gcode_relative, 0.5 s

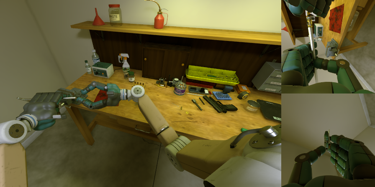R 621 0 296, 40 92 0, -68 30 -67, 17, tips 0 -22 180, 43 20 184, 14 20 184, -14 20 184, -43 20 184. L 669 139 249, 81 -36 -46, -42 19 -89, 0, tips 0 -29 147, 43 -48 185, 14 -48 185, -14 -48 185, -43 -48 185. Camera 95 -40 694, 67 -36 -65, -46 -89 0

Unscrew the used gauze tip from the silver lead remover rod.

T1 G91 G1 X10.1 Y24.8 Z-0.3 A0.0 B0.0 C0.0 S17.1
T2 G91 G1 X0.3 Y0.4 Z-0.2
